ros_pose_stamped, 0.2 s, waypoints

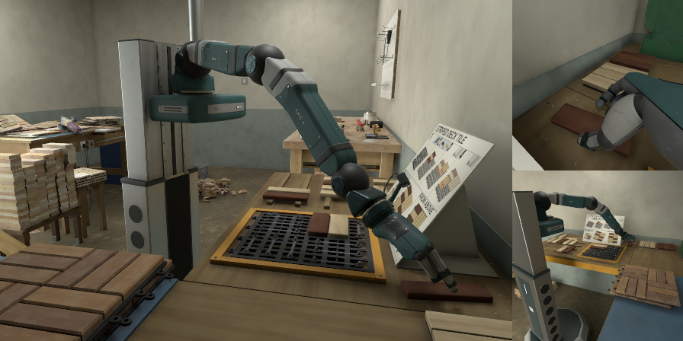R 803 -265 35, 58 28 -77, 47 -88 3, 35, tips 15 12 124, 15 81 125, 6 44 74. Base. Camera 803 -958 366, -47 86 -22, 88 48 0
pose: {position: {x: 0.8034, y: -0.2653, z: 0.0355}, orientation: {x: -0.910, y: -0.233, z: -0.336, w: 0.069}}
gripper: {position: 0.0355}
thumb: {thumb_x: 0.0151, thumb_y: 0.0119, thumb_z: 0.1242}
index: {index_x: 0.0150, index_y: 0.0810, index_z: 0.1249}
middle: {middle_x: 0.0063, middle_y: 0.0438, middle_z: 0.0740}
base: {forward: 0.0000, left: 0.0000, turn_left: 0.000}

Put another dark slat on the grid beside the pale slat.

pose: {position: {x: 0.8096, y: -0.2619, z: 0.0361}, orientation: {x: -0.912, y: -0.226, z: -0.333, w: 0.082}}
thumb: {thumb_x: 0.0150, thumb_y: 0.0119, thumb_z: 0.1242}
index: {index_x: 0.0151, index_y: 0.0812, index_z: 0.1249}
